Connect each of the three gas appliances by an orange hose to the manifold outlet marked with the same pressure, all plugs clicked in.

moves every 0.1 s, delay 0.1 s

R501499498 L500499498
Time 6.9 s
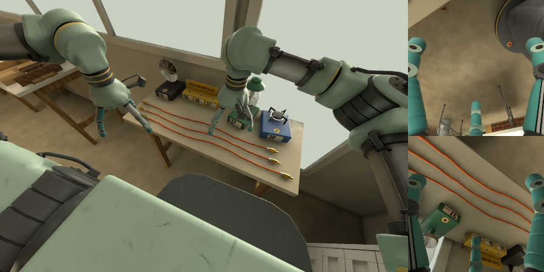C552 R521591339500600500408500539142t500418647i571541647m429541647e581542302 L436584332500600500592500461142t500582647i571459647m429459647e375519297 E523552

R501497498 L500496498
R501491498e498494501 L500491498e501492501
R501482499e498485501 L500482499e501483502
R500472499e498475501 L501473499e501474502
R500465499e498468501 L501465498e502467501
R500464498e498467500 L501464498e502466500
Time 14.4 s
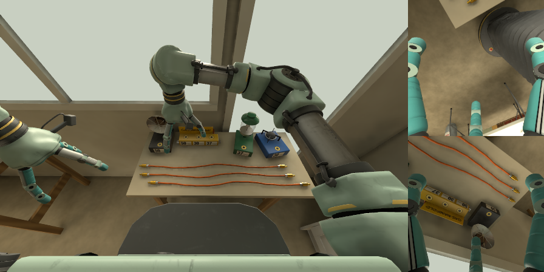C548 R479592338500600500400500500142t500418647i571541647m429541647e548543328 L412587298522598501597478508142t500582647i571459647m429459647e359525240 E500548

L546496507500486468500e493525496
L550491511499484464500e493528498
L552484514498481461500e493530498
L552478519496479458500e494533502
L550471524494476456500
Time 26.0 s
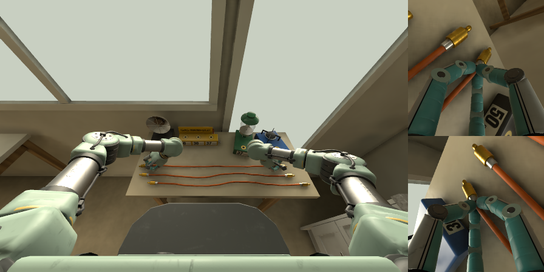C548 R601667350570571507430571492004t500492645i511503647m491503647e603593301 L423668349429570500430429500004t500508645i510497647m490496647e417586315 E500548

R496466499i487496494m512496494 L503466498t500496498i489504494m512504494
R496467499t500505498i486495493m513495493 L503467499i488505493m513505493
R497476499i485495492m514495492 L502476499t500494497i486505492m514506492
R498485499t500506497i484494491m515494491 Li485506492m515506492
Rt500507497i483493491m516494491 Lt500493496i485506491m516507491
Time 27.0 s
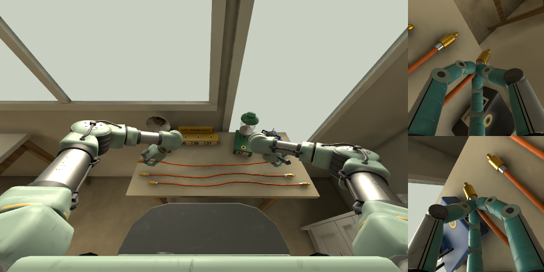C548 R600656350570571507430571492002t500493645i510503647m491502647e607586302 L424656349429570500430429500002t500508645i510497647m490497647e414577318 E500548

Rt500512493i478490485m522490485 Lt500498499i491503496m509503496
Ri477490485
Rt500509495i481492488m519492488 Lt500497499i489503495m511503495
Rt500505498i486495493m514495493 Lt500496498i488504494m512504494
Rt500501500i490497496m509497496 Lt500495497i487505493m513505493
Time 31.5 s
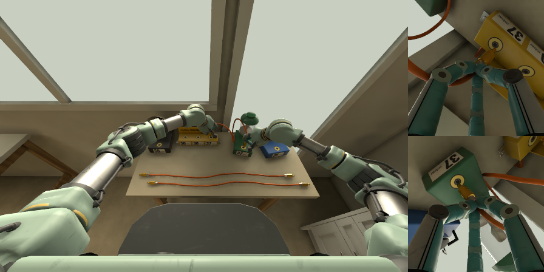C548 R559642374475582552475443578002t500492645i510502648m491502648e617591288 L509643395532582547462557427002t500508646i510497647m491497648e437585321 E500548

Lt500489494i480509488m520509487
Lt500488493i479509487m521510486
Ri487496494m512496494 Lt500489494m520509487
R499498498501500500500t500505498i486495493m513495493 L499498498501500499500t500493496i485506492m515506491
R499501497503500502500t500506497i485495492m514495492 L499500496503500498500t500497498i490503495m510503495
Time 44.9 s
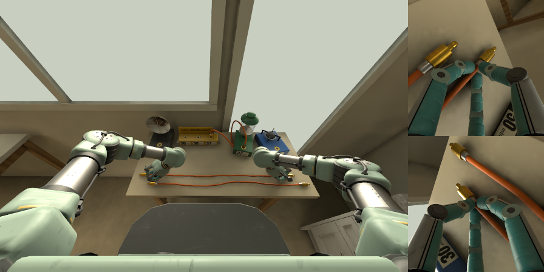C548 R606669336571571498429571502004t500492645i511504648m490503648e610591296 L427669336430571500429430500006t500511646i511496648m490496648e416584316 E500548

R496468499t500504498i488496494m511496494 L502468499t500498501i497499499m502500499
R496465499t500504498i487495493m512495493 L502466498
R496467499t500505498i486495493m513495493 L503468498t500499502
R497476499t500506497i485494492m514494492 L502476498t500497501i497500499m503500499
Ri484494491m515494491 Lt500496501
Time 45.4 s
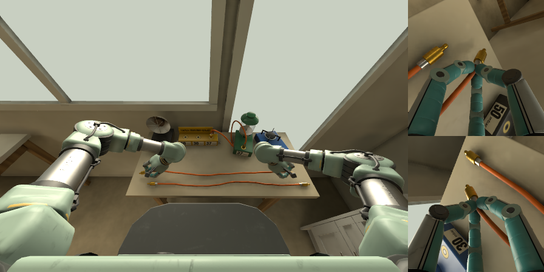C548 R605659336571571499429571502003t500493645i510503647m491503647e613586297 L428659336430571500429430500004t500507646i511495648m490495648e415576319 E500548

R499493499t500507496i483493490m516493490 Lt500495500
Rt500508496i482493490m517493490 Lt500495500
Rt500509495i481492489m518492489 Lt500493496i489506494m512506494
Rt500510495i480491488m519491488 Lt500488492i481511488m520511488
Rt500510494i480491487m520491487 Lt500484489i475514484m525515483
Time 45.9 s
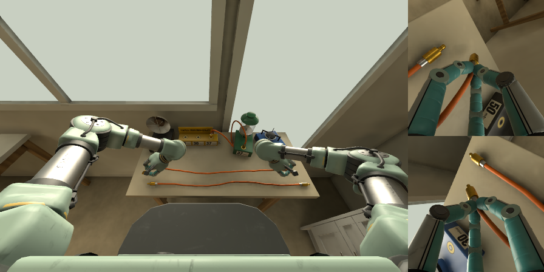C548 R605656336571571499429571502001t500493645i510503647m491503647e613584297 L428656336430571500429430500002t500503647i511494648m490494648e415573319 E500548

Rt500511493i479490486m521490486
Rt500512493i478490485m522489485
Ri477489485m523489485
hold
hold
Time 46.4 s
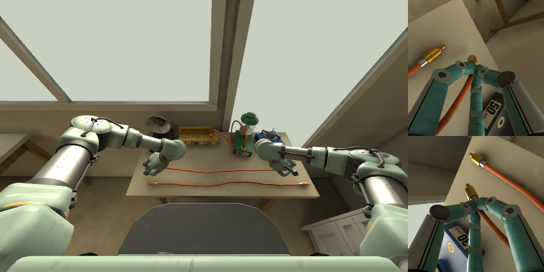C548 R605656336571571498429571502001t500494645i509503647m491503647e613584297 L428656336429571500429429500000t500503647i509497647m492496647e415573319 E500548

hold
hold
hold
hold
L500503505
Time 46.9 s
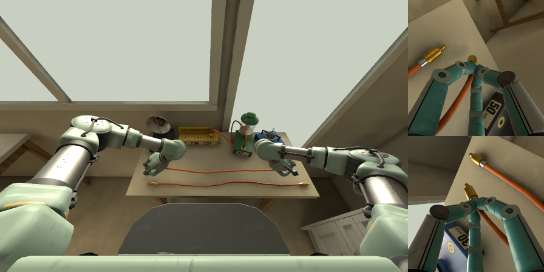C548 R605656336571571498429571502001t500493645i509503647m491503647e613584297 L428656336429571500429429500000t500503647i509497647m492496647e415573319 E500548

L501507510
L503513513
L504516513
L506519510
L506520506e512524496
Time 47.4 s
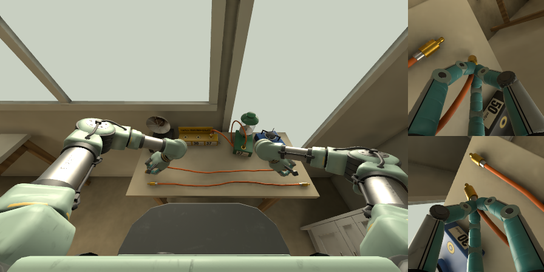C548 R605656336571571498429571502001t500493645i509503647m491503647e613584297 L429659339429571500429429500000t500503647i509497647m492496647e417576319 E500548

L507520503
L505518501
L504512500m523513484
Li478511485
hold
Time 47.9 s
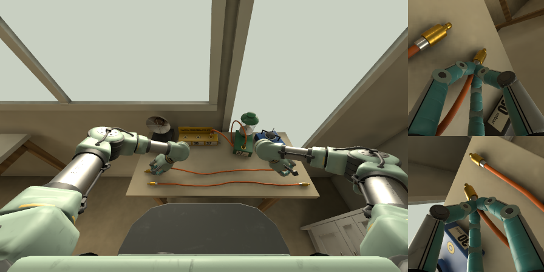C548 R605656336571571499429571502001t500493645i509503647m491503647e613584297 L432667342429571500429429500000t500503647i509497647m492496647e421584318 E500548

hold
hold
hold
hold
L499499499t500492493i485507490m516508489
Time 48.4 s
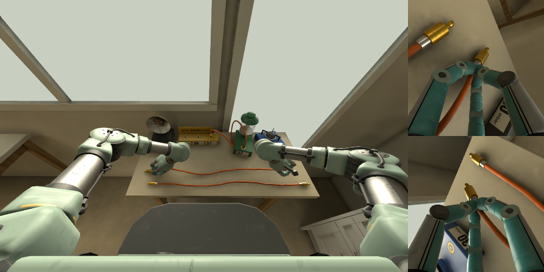C548 R605656336571571498429571502001t500493645i509503647m491503647e613584297 L432668342429571500429429500000t500503647i509497647m492496647e421584318 E500548

Lt500507498i499499497m501500496
Lt500517500i509493500m491494499
Lt500518501i510491501m489492500
Lt500513501i511491501m489492501
Lt500505501i505496501m495496501
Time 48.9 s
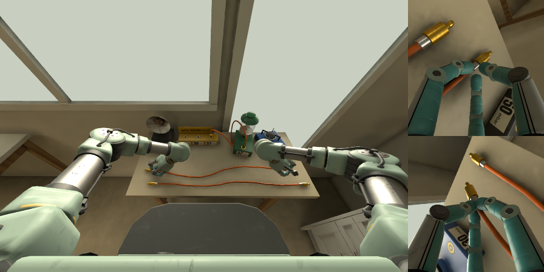C548 R605656336571571498429571502001t500493645i509503647m491503647e613584297 L432668342429571500429429500021t500520646i516491646m484491646e421584318 E500548

Li502499500m499499500
L499499499t500499500
L499501499i499501500
L499502499
L499504499
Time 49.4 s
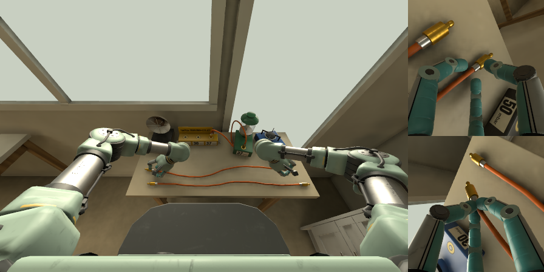C548 R605656336571571498429571502001t500493645i509503647m491503647e613584297 L432668342429571500429429500028t500521647i519489647m481489646e421584318 E500548

L500505499
hold
hold
hold
hold
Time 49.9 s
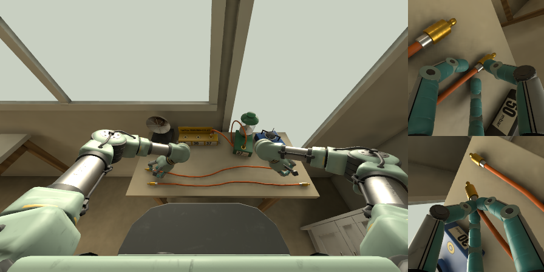C548 R605656336571571498429571502001t500493645i509503647m491503647e613584297 L432670342429571500429429500027t500521646i518489647m481489646e422586317 E500548

L499500500t500496500i496502500m503502500
L499501501t500495500m504502500
L499502501i495503500
L499503500t500495500i495503500m504502500
L499503500t500495500i495503500m504502500
L499502499t500495500i495503500m504502500
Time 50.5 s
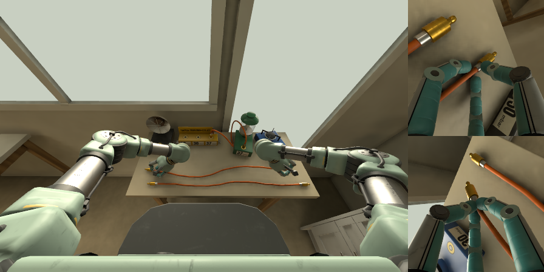C548 R605656336571571498429571502001t500493645i509503647m491503647e613584297 L432671342429571500429429500015t500515647i513493647m486492646e422587317 E500548

L499502499t500495500i495502500m504502501
Lt500497500i495502500m504501501
Lt500500499i494502499m504501500
Lt500500499i493502499m506502500
R498498499 Lt500497499i496501498m503500499
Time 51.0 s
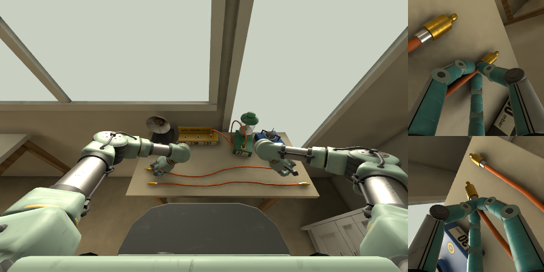C548 R605656336571571499429571502001t500493645i509503647m491503647e613584298 L432671343429571500429429500008t500512647i510496648m488495647e422587317 E500548

L498500498t500492498i491503495m509502496
L498497498t500492497i490503494m509502495
L498493498
L500487498
L501481499t500494497
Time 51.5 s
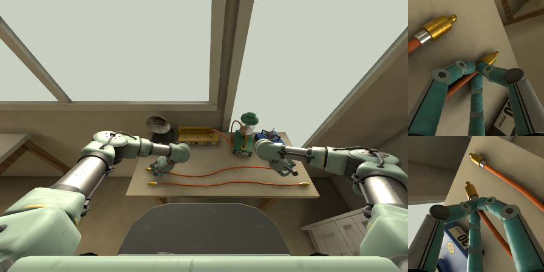C548 R605656336571571498429571502001t500493645i509503647m491503647e613584297 L432671342429571500429429500005t500510646i510496648m489496647e422587317 E500548

L502474499
L502468499i489504494m510503495
L503466498t500495498i488505494m511504495
L502467498t500494497i487505493m512505494
L502476498t500493497i486506492m513505493
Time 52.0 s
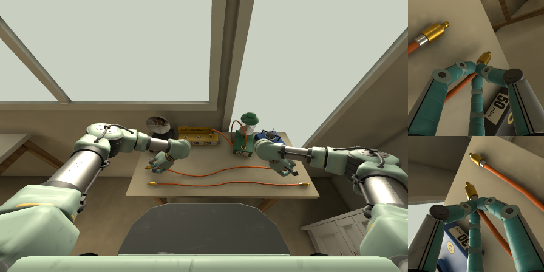C548 R605656336571571498429571502001t500493645i509503647m491503647e613584297 L433661342430571500429430500003t500508646i509497647m489496647e420577320 E500548

Lt500493496i485506491m514506492
Lt500492496i484507491m515506492
Lt500491495i483508490m516507491
Lt500490495i482508489m517508490
Lt500489494i481509488m518508489
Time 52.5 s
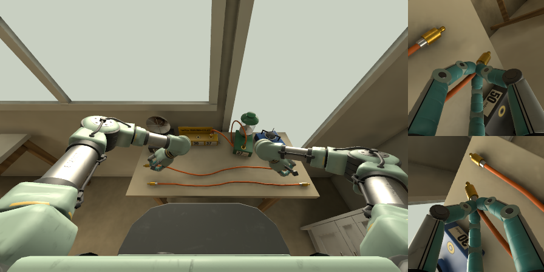C548 R605656336571571498429571502001t500493645i509503647m491503647e613584297 L433656342430571500429430500002t500507646i509497647m490496647e420575321 E500548

Li480509487m519509488
Lt500488493i479510486m520509487
Lt500487492i478511485m521510486
hold
hold
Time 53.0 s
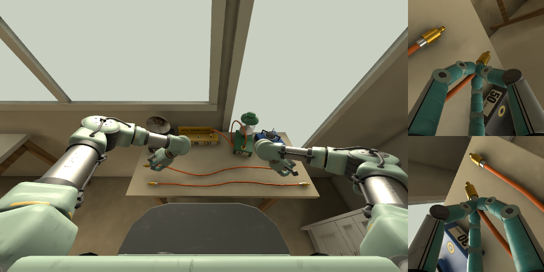C548 R605656336571571498429571502001t500493645i509503647m491503647e613584297 L433656342429571500429429500002t500507645i509497647m490496647e420575321 E500548

hold
hold
R500484497501503503500 L506484498502498497500t500487492i478511484
R501469496503505506500 L514469499504496494500
R503457497506508511500 L524457502506492489500
R503455498508511515500 L531455505508489485500t500489493i480510486m520509487
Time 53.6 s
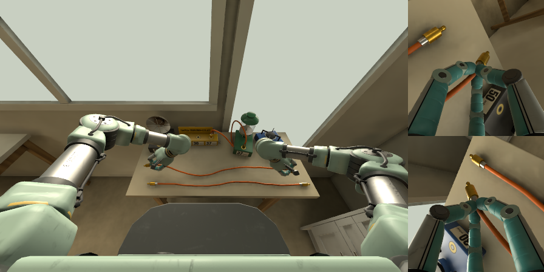C548 R605653335569572498428569504001t500493645i509503647m491503647e615582297 L435653342431572500428431498001t500506645i508497647m490496647e420572321 E500548

R504459501510513518500 L535459510509487482500t500491495i483508489m516508490e493474502
R504464503510513519500 L536464514510486480500t500496498i488505494m511505494
R504469506511513519500 L536469517510486480500t500497498i490504494m509504495
R503473508511513519500 L535473520510486480500t500496498i488505494m511504495
R503476511511514519500 L535477521510486480500t500494497i487506493m512505493
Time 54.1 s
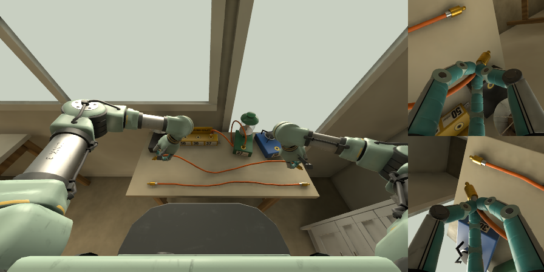C548 R606639336551586498417550524001t500493645i509503647m491503647e625571290 L448639346449586500416450479002t500507645i509497647m489496647e417561323 E500548

R504479512511514520500 L534480523511486480500t500493497i486506492m514506493
R504482513511514520500m523489484 L533483524511486480500t500492496i485507491m515506492
R504485514511513520500 L531485525511486480500i484507490m516507491
R504487515511513519500 L530488526510486480500t500491496i483508490
R504490516511513519500i478490485m522490485 L529490527510486480500t500493496i485506491m514506492
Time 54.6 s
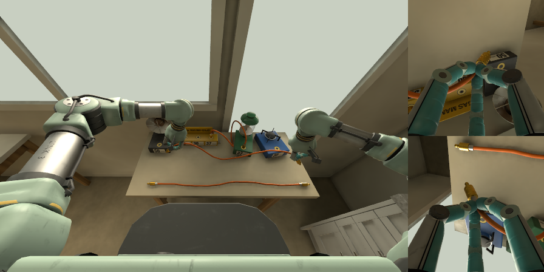C548 R607632341527596504413523545001t500493645i509503647m491503647e631567281 L462632356472596505413477457002t500507645i509497647m489496647e417559323 E500548

R504492517511513519500t500510495i481491488m519491488 L528492528511486480500t500497498i490504495m509503495
R503493519511513519500t500506497i485494492m515494492 L527494528511486480500
R503495520511513519500t500504498i489496494m511496494 L525495528511486480500t500496498m510504495
R502497521511513519500t500503499i490497495m510497495 L523497528511487480500t500495498i488505494m512504495
R503499521511514519500 L521499529511487480500t500494498i487506493m513505494
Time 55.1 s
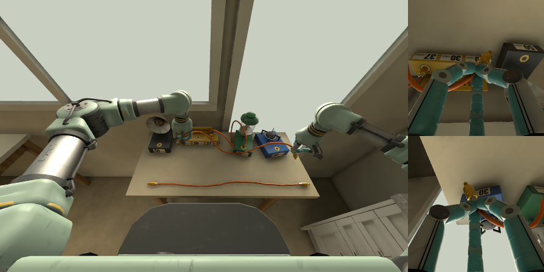C548 R608630349504599515420494560002t500493645i510503648m491503648e635566275 L474630367496599516420506440003t500507645i509497647m489496647e416563322 E500548

R503501522511514519500t500504498i488496494m512496494 L520502529511487480500t500493497i486506492m514506493
R502504523511514520500t500505498i486495493m513495493 L519504530511486480500t500494497m513505493
R502506525511513520500t500506497i485494492m515494492 L518507530511486480500t500496498i489504495m510504495
R502509525511513520500t500507496i484494491m516494491 L516510530511486480500
R502512526511513519500t500508496i483493490m517493490 L514513530511486480500
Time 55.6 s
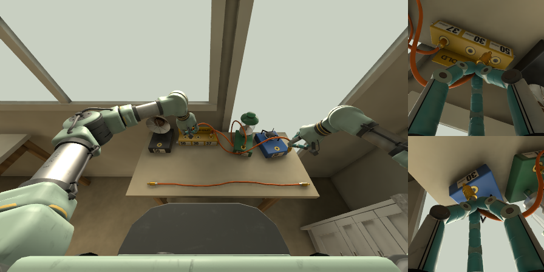C548 R609631358482594530438466571002t500493646i510503648m491503648e636569272 L483631379517594530437534430002t500507646i509497648m489496647e415571320 E500548

R501517527511513518500t500508495i482492489m518492489 L511517530510487481500i488505493m511504494
R501522527510512515500t500508496i483493490m517493490 L508521529509488483500
R500524524507508511500t500505498i486495493m513495493 L505524526507492488500i489504494m511504495
R500524520t500504498i488496494m512496494 L502525520
R499517512i487495493m513495493 L501518512
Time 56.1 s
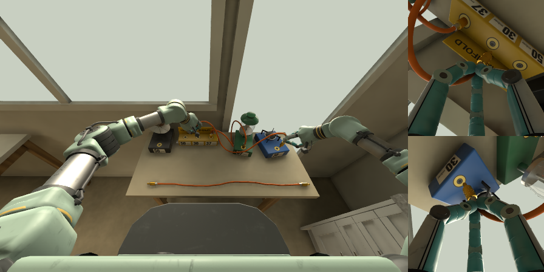C548 R609638369468583545460445573002t500494645i510503648m491503648e633576273 L488638392531584545460555426003t500507646i509497648m489496648e417583317 E500548

Rt500506497i485494492m514494492
R499502501i484494491m515494491 L499502501
Rt500507496i483493491m516493491 Lt500495497i488505493m512505494
Rt500508496i482493490m517492490 Lt500494497i486506493m513505493
Rt500509495i481492489m518492489 Lt500493496i485506491m514506492
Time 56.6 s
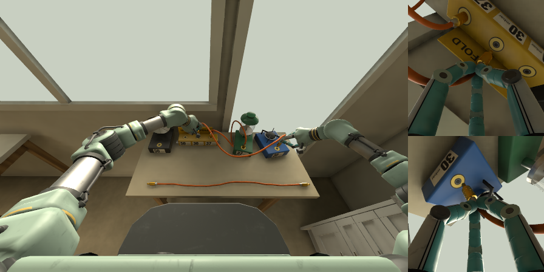C548 R609642373467582547462443573002t500494646i510503648m491503648e631579275 L489642395533582547462557427003t500507646i509497648m489496648e420586317 E500548

Rt500510494i480492488m519491488 Lt500495497i488505493m512505494
Rt500511494i479491487m520491487 Lt500496498i489504494m510504495
Rt500511493i478490486m521490486
Rt500512493i477490485m522489485 Lt500495497m511504494
Rt500513492i477489484m523489484 Lt500494497i487505493m512505494
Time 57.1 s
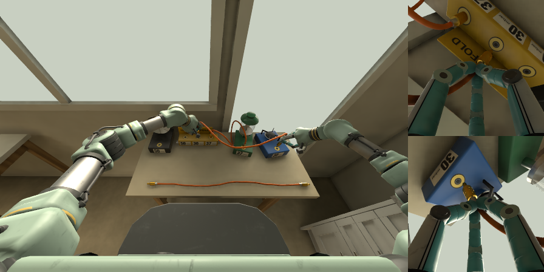C548 R609643373467582547462443573001t500494645i510503648m491503648e631579276 L489643395533582547462557427003t500507646i509497648m489496648e420586317 E500548

Ri476489484m524489484 Lt500493497i486506492m514505493
Lt500492496i485507491m515506492
Lt500494497i487505493m512505494
Lt500496498i489504494m510504495
hold
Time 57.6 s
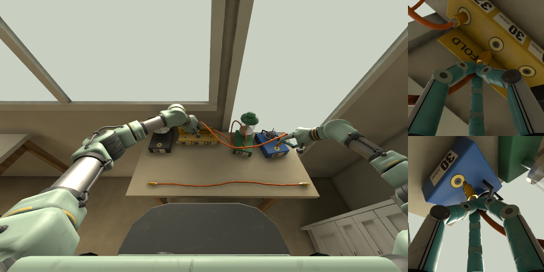C548 R609642373467582547462443573001t500494645i509503648m491503648e631579276 L489643395533582547462557427002t500507646i509497648m489496648e420586317 E500548

hold
Lt500495497i488505493m511504494
Lt500494497i487505493m513505494
Lt500493496i486506492m514506492
Lt500492496i485507491m515506492
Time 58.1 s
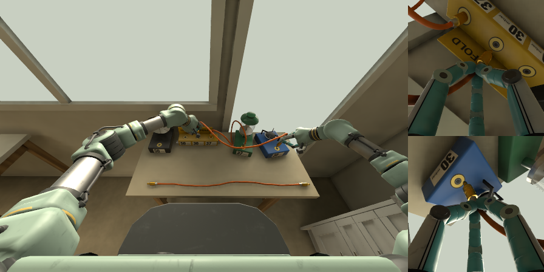C548 R609642373467582547462443573001t500494645i509503648m491503648e631579276 L489642395533582547462557427002t500507646i509497648m489496648e420586317 E500548

Lt500493497i486506493m513505493
Lt500496498i489504494m510504495
hold
R499499497500500497500 L499500494t500495498
R500501495501500495500 L500502491499500500500t500494497i488505493m512504494
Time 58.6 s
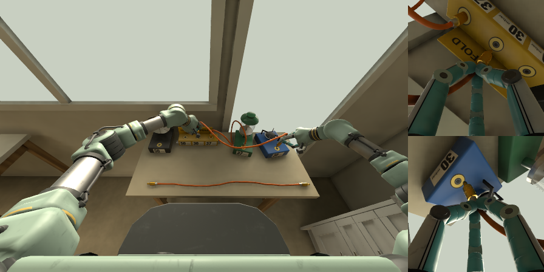C548 R609642373467582547462443573001t500494645i509503648m491503648e631579276 L489643395533582547462557427003t500507646i509497648m489496648e420586317 E500548

R500503494501500493500 L500505489i486506492m513505493
R501505494501500493500 L500506490t500495497i488505493m511504494
R500505497500500494500 L499506494i489504494
R500505500 L499505498m511504495
R499504502 L498504502i488505493m511504494
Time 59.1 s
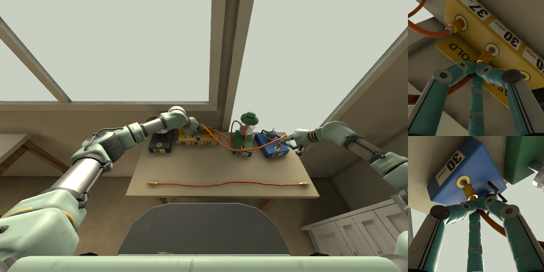C548 R610644372473584547458445572001t500494645i509503648m491503648e632579275 L489645392533582547462556427002t500507646i509497648m489496648e419587316 E500548

R499503503 L499503503t500494497i487506493m513505494
R499502502 L499502502t500493497i486506492m514506493
R499501501 L499502501500500500500t500492496i485507491m515506492
R497502499 L499503500t500493496i486506492m514506492
R496504497 L499504499t500495497i489504494m510504494
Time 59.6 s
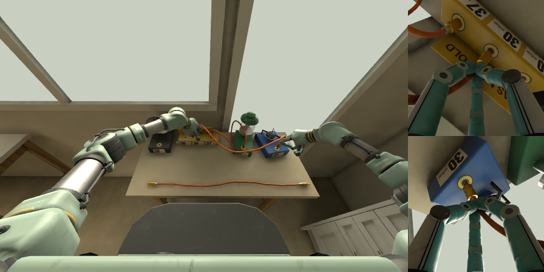C548 R610646373474584547457446573001t500494645i509503648m491503648e631580276 L489647393532582546462556427002t500507646i509497648m490496648e420588316 E500548

R496508496 L499507499m510504495
R496510496t500512493i478490485m522489485 L498510499
R497510497t500511493i479490486m521490486 L498510499
Rt500512493i478490485m522489485 Li488506494m512506494
Ri477489485m523489485 Lt500494497i487507492m513506493
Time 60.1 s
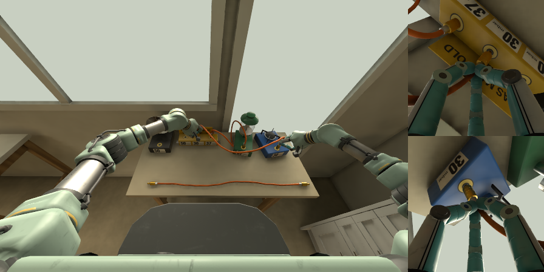C547 R609648373474584548457446572000t500494645i509503648m491503648e630581277 L489649395533582547462557427002t500506645i509496648m490495648e421589317 E500548

Rt500513493i477488484m524488484 Li485508492m514507493
Lt500493497i484508491m515508492
Lt500492496i483509490m516508491
Lt500491495i482510489m517509490
Lt500495497i486507492m513507493
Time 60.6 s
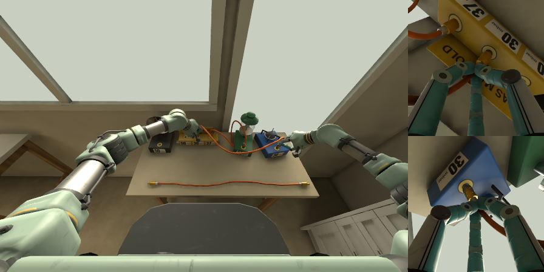C547 R610648373474584548457445572000t500495645i509504648m492504648e630581277 L489649395533582547462557427002t500505646i508496648m490495648e422589317 E500548

Lt500497498i489506494m510505495
R498505498
R498509497 L499509498t500496498i488506494m511506494
R498514496 L499514497t500495498i487507493m512506494
R498519496 L498519496t500494497i486508492m513507493
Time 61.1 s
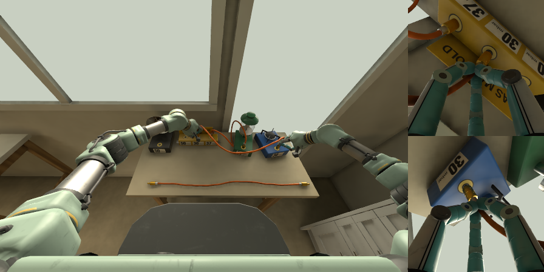C547 R610649373474584548457445572000t500495645i509504648m492504648e630582277 L489649395533582547462557427002t500506645i509495648m490494648e422590317 E500548

R499523495 L497523495t500496498i488507493m511506494
R499526495i476487483 L496526495t500498499i489507494m510507494
R500525496t500509495i479488486m521488486 L496528496
R500525496t500504498i484491491m515490491
R500523497t500498500i489493494m510493494 L496521498
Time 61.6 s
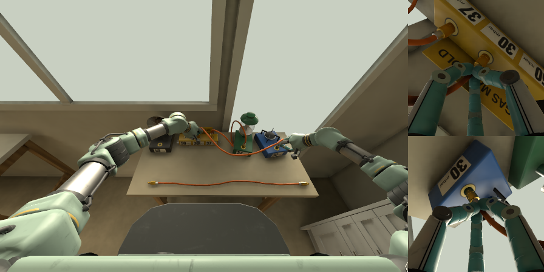C547 R610651374474582550458444571000t500499643i509507648m492507648e630584278 L490652396534581548463559428002t500502643i508492648m490491647e423592317 E500548

R499515499t500498501 L498513500
R498506501 L499504502m509510495
R498499502 L500497503
R498495503 L501493503
R498495502m511492495 L500494502
